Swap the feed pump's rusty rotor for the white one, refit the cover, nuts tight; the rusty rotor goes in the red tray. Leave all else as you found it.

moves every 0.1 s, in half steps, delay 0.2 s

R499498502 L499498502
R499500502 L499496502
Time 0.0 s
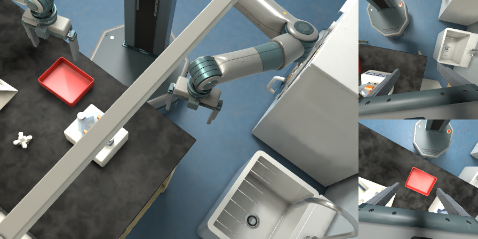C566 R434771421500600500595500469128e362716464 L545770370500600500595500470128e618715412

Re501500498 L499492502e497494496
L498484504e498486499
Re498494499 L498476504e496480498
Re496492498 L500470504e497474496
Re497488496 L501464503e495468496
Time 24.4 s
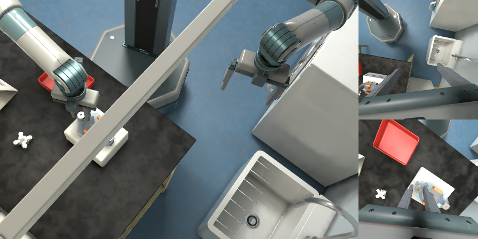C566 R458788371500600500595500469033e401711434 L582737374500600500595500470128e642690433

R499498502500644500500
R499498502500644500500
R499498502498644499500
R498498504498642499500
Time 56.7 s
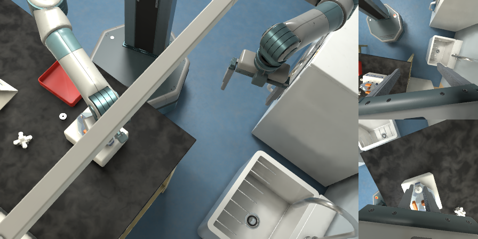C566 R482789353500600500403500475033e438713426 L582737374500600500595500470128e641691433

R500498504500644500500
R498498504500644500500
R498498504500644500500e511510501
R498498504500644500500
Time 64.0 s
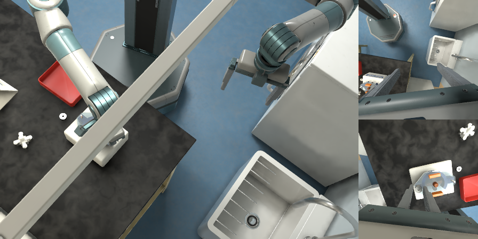C566 R482788353500600500455500589033e438714426 L582737374500600500595500470128e641691433

R497498505500644500500
R497498505500636500500
R498498504500598500500
R498498504500548500481
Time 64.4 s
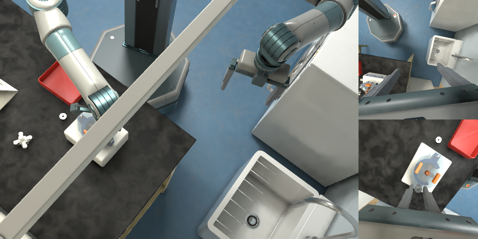C566 R482788353500600500535500594033e437714426 L582737374500600500595500470128e641691433

R498498504500474500500
R500498504500414500500
R500498504500376500500
R500498504500360500500
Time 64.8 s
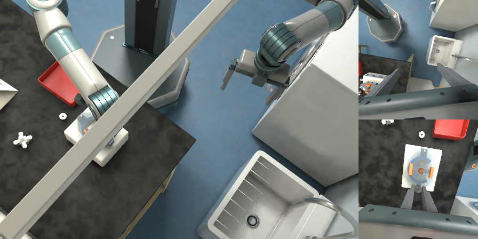C566 R482788353500600500547500588024e437714426 L582737374500600500595500470128e641691433

R498498504500356500500
R498498504500356500500
R498498504500356500500
R498498504500356500500
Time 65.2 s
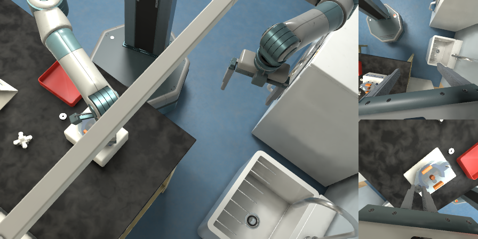C566 R482788353500600500468500595024e437713426 L582737374500600499595500470128e641691433

R498498504500356500500
R498498504500356500500
R498498504500356500500
R499498502500356500500
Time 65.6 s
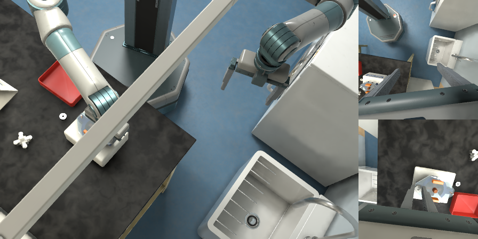C566 R482788353500600500413500550024e437713426 L582737374500600500595500470128e641691433

R499498502500356500500
R501498503500356500500
R501498503500356500500
R501496503500356500500
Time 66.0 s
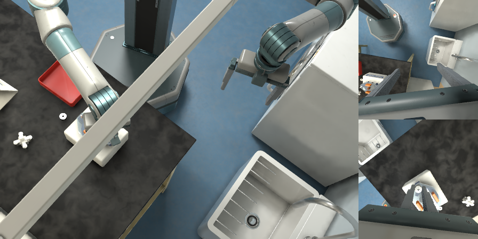C566 R482788353500600500409500460024e438713426 L582737374500600499595500470128e641691433

R501496503500356500500
R501496503500356500500
R501496503501356498500
R501496503501356498500
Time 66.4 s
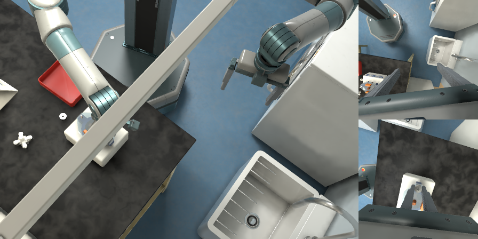C566 R482788353499600500468500405024e438713426 L582737374500600500595500470128e641691433

R501496503501356498500
R500496504501356498500
R500496504500356500500
R500496504500354500500
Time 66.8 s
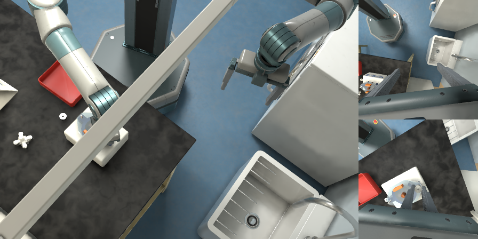C566 R482788353500600500549500413024e437712426 L582737374500600500595500470128e641691433

R500496504500354500500
R500496504500356500500
R500496504500356500500
R500496504500364500500
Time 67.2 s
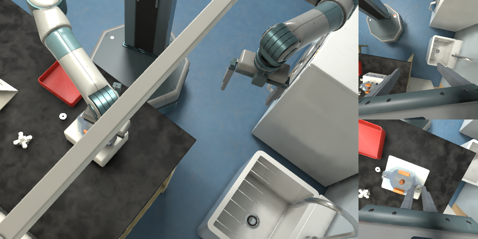C566 R482788353500600500598500478024e437712426 L582737374500600500595500470128e641691433

R500496504500402500500
R500496504500446500500
hold
hold
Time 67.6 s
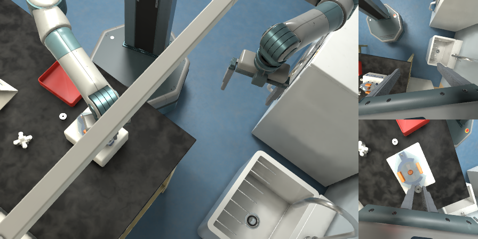C566 R482788353500600500592500539024e437712426 L582737374500600500595500470128e641691433

hold
hold
R500496504500502500510
R500496504500510500509
R498498504500548500500
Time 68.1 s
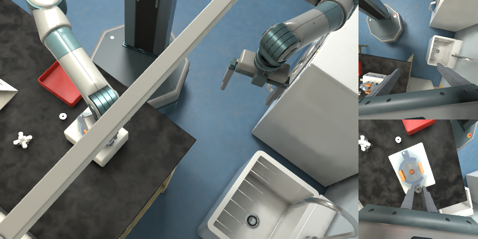C566 R482788353500600500591500541024e437712426 L582737374500600500595500470128e641691433

R496498505500590500500
R496500505500622500500
R498498504500636500500
R498498504500638500500
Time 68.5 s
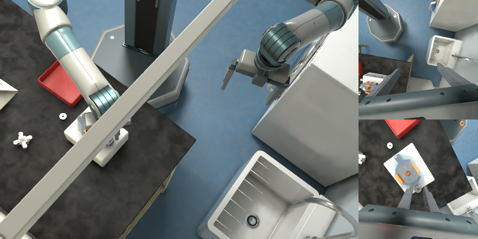C566 R482788353500600500599500511033e437712426 L583737374500600500595500470128e641691433

R500498504500640500500
R498498504500640500500
R498498504498640499500
R498498504498640499500
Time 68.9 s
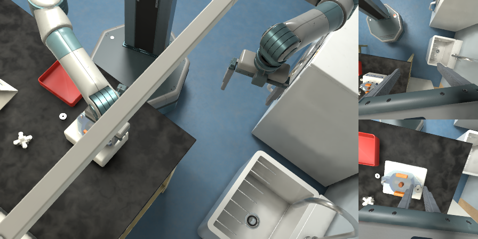C566 R482788353500600500577501436033e438712426 L582737374500600500595500470128e641691433

R498498504498640499500
R498498504500640500500
R498498504500640500500
R500498504500640500500
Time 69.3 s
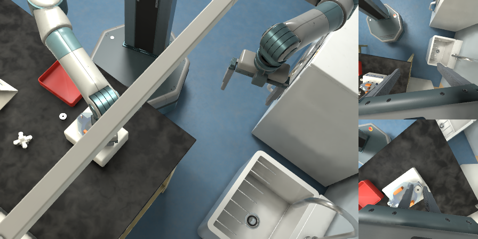C566 R482788353500600500497500400033e438712426 L582737374500600500595500470128e641691433

R500498504500640500500
R497498505498640499500
R497498505498640499500
R497498505498640499500
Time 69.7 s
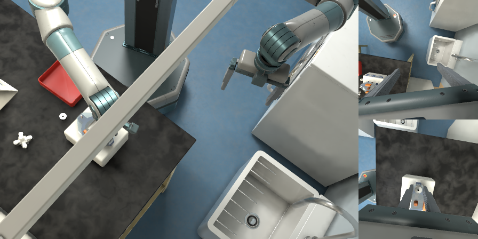C566 R482788353500600501433500426033e438712426 L583737374500600500595500470128e641691433

R498498504500634500500
R498498504500596500500
R498498504500546500481
R500498504500474500500
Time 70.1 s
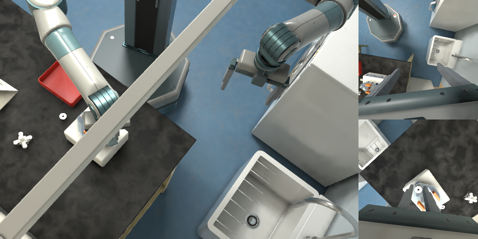C566 R482788353500600500400500496033e437712426 L582737374500600500595500470128e641691433

R498498504500416500500
R500498504500378500500
R500498504500364500500
R500498504500360500500
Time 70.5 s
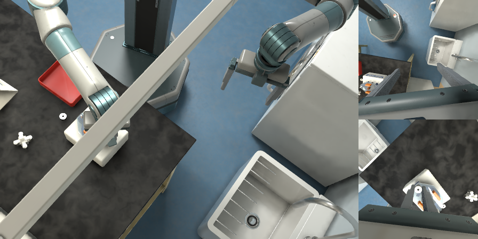C566 R482788353500600500404500472024e438712426 L582737374500600500595500470128e641691433

R500498504500360500500
R500498504500358500500
R500498504500358500500
R500498504500358500500
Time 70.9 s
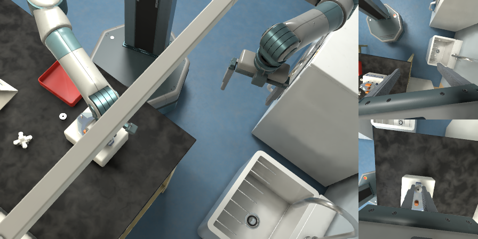C566 R482788353500600500454500411024e437712426 L582737374500600500595500470128e641691433

R500498504500360500500
R500498504500360500500
R500498504500360500500
R500498504500358500500
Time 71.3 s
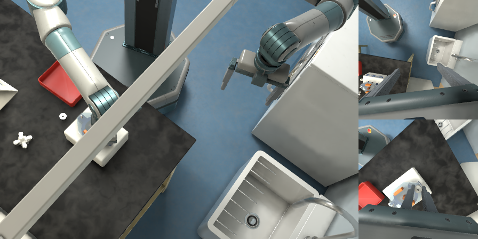C566 R482788353500600500524500403024e437712426 L582737374500600500595500470128e641691433

R500498504500358500500
R500498504500358500500
R500498504500360500500
R500496504500360500500
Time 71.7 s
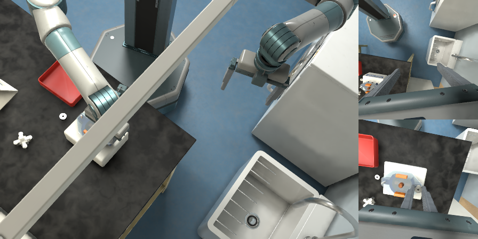C566 R482788353500600500592500460024e437712426 L582737374500600500595500470128e641691433

R500496504500366500500
R500494504500404500500
R500492504500448500500
hold
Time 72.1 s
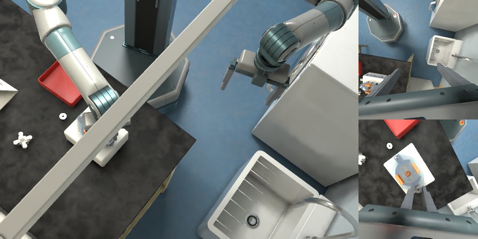C566 R482788353500600500594500533024e437712426 L582737374500600500595500470128e641691433

hold
R498496504
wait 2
R498488504
R500478504
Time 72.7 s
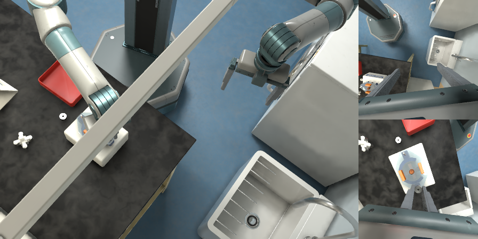C566 R482787353500600500591500541024e437711426 L582737374500600500595500470128e641691433

R505464512500510500500
R514454522500520500500
R537454547500538500500
R557462570500554500500
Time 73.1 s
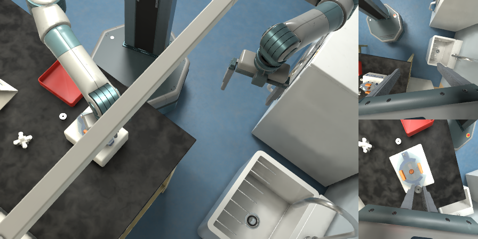C566 R483783354500600500593500536024e436709426 L582737374500600500595500470128e641691433

R576480591501568498500
R581498598501576498500e498510499
R579528594501582498500
R569558583503586499500
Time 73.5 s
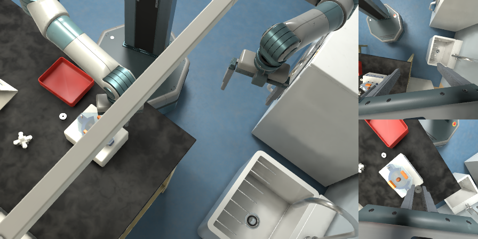C566 R494779367500600499600500502024e432706426 L582737374500600500595500470128e641691433

R549590560501586498500
R529612536501584498500
R513624520501580498500
R505624509500572500500
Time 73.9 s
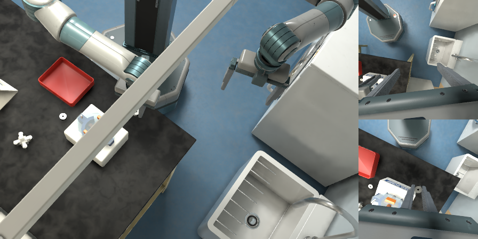C566 R504792377500600500589500455024e434714426 L583737374500600500595500470128e641691432

R500610504498558499500
R499592502498544499500
R498566504498526499500
R498542504
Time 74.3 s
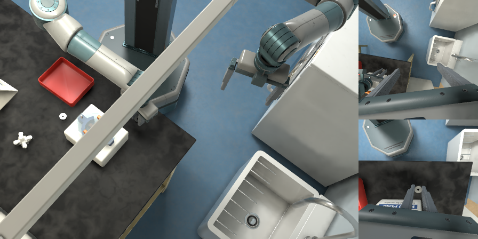C566 R504809378500600500569501428024e437724428 L582737374500600500595500470128e641691432

R498520504
hold
R499500502
hold
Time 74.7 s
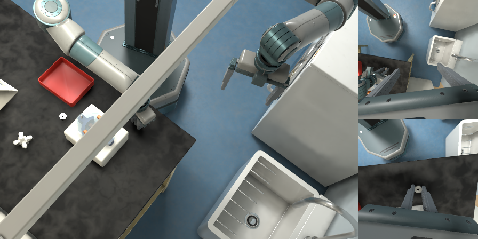C566 R504817378500600500563500422024e438730429 L582737374500600499595500470128e641691432

hold
R499500502500500500514
hold
hold
hold
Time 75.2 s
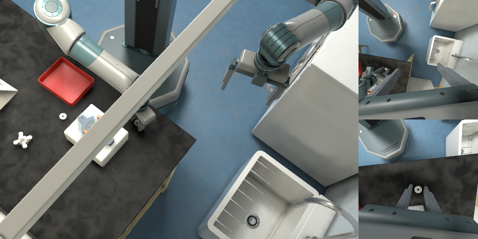C566 R504817378500600500563500422038e438730429 L582737374500600500595500470128e641691432

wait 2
R498476504500502500500
R499450502500506500500
R499412502500522500500
R498384504500540500500
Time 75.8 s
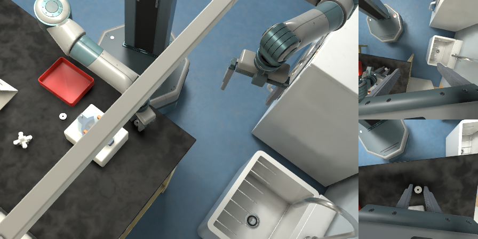C566 R504816378500600500562500422038e437728428 L582737374500600500595500470128e641691432

R496366503500560500500
R489360499500572500500
R466370488500584500500
R437386474500588500540
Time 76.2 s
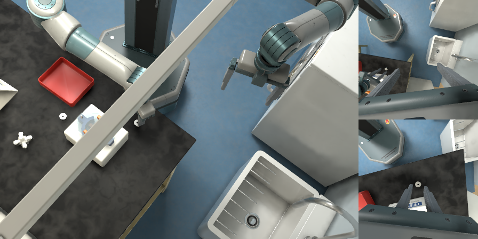C566 R504797378500600500542500409038e434717427 L582737374500600500595500470128e641691432

R406420461500592500540
R384452450500592500540
R373478447500588500526
R374492447500582500500
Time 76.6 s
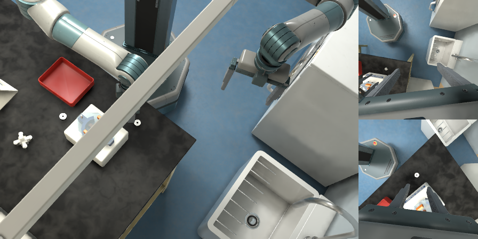C566 R496780374500600500499500400074e428709427 L583737374500600500595500470128e641691432

R394502457500568500500
R420508468500554500500
R452510481500532500500
hold
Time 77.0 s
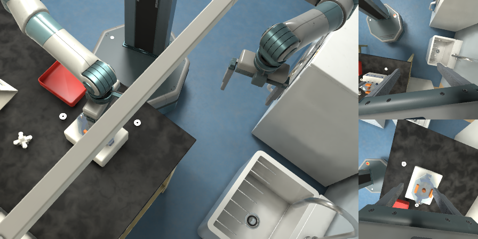C566 R474778364500600500449500414100e417708429 L582737374500600500595500470128e641691433

R491504500
hold
R498500504
hold
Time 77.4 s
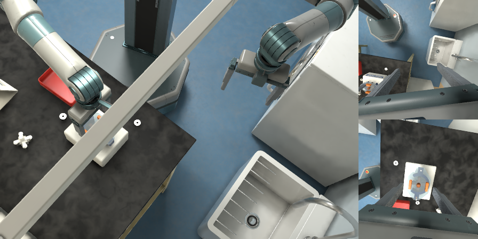C566 R470780362500600500440500420100e416709429 L583737374500600500595500470128e641691433

hold
R499512502500502500492
R499526502
R499538502
R498540504
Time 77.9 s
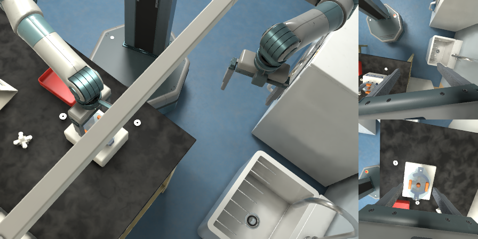C566 R470781362500600500440500420092e417710429 L582737374500600500595500470128e641691433

R498536504
R498526504
R499514502
hold
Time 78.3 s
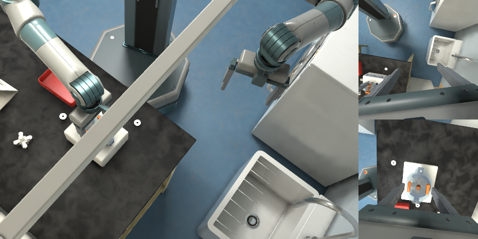C566 R470788362500600501440501420092e417714429 L582737374500600500595500470128e641691433

hold
R498498504500500500472
hold
hold
